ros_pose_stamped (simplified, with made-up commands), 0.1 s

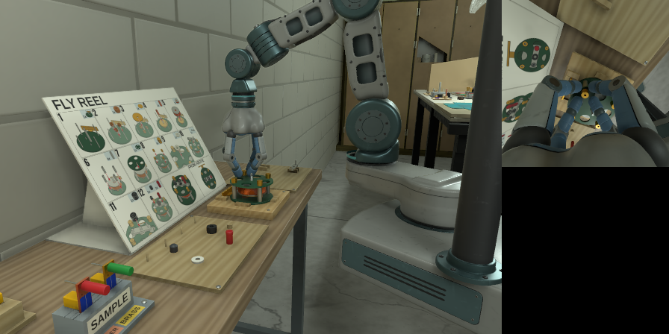R 493 139 75, 0 0 -100, -98 -19 0, 24, tips 0 -22 157, 21 0 157, 0 21 157, -21 0 157. Base. Camera -233 713 317, 75 -62 -25, -64 -77 -1
pose: {position: {x: 0.4927, y: 0.1391, z: 0.0749}, orientation: {x: 0.772, y: -0.635, z: 0.001, w: 0.000}}
gripper: {position: 0.0241}
thumb: {thumb_x: 0.0000, thumb_y: -0.0217, thumb_z: 0.1574}
index: {index_x: 0.0213, index_y: 0.0000, index_z: 0.1571}
middle: {middle_x: 0.0000, middle_y: 0.0213, middle_z: 0.1573}
ring: {ring_x: -0.0212, ring_y: 0.0000, ring_z: 0.1572}
base: {forward: 0.0000, left: 0.0000, turn_left: 0.000}

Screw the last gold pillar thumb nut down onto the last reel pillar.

pose: {position: {x: 0.4927, y: 0.1391, z: 0.0748}, orientation: {x: 0.771, y: -0.636, z: 0.001, w: 0.000}}
gripper: {position: 0.0143}
thumb: {thumb_x: 0.0000, thumb_y: -0.0167, thumb_z: 0.1574}
index: {index_x: 0.0173, index_y: 0.0000, index_z: 0.1571}
middle: {middle_x: 0.0000, middle_y: 0.0163, middle_z: 0.1573}
ring: {ring_x: -0.0172, ring_y: 0.0000, ring_z: 0.1572}
